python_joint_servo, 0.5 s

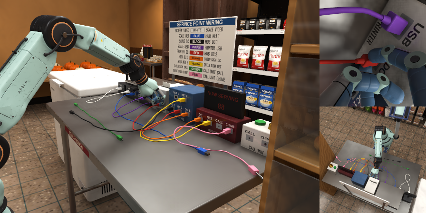R joints -17 20 82 -28 30 36, 683 147 848, 62 -1 -79, 79 -2 62, 19, tips 0 28 102, 11 -4 139, -12 -4 140. Torso joints 30. Base. Camera 31 -738 1153, 57 77 -28, 81 -59 1
arm.servo_j([-0.296, 0.348, 1.438, -0.489, 0.524, 0.634])
arm.gripper.move(0.019)
arm.move_thumb(0.000, 0.028, 0.102)
arm.move_index(0.011, -0.004, 0.139)
arm.move_middle(-0.012, -0.004, 0.140)
torso.move(0.030)
base.move(0.000, 0.000, 0.000)

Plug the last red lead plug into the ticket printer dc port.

arm.servo_j([-0.297, 0.335, 1.464, -0.508, 0.509, 0.655])
arm.gripper.move(0.003)
arm.move_index(-0.008, 0.001, 0.130)
arm.move_middle(0.007, 0.000, 0.131)
